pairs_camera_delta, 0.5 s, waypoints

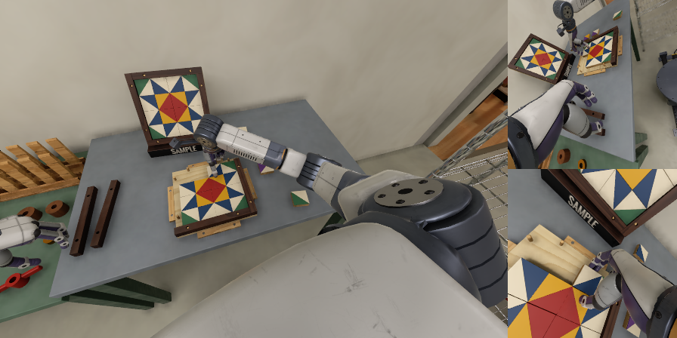R -150 -3 748, 8 80 59, -28 -55 79, 62, tips 15 9 124, 24 85 125, 7 85 126, -10 40 66, -21 39 59. L -466 187 450, 0 61 79, -65 60 -47, 38, tips 15 -20 125, 24 -74 125, 6 -73 125, -10 -40 66, -21 -39 59. Base. Head -35 52. Camera 1432, 0 -61 -79

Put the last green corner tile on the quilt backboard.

R: position x=-1 y=-18 z=-18 rotation rx=-0.2 ry=-1.7 rz=-1.5 grip=+1 thumb thumb_x=+0 thumb_y=-1 thumb_z=+0 index index_x=+0 index_y=+1 index_z=+0 middle middle_x=+0 middle_y=+0 middle_z=+0 ring ring_x=+0 ring_y=+0 ring_z=+0 little little_x=+0 little_y=+0 little_z=+0 | L: position x=+0 y=+0 z=+0 thumb thumb_x=+0 thumb_y=+0 thumb_z=+0 ring ring_x=+0 ring_y=+0 ring_z=+0 little little_x=+0 little_y=+0 little_z=+0 | base forward=+0 left=+0 turn_left=+0.0 | head pan=+0.1 tilt=+0.0
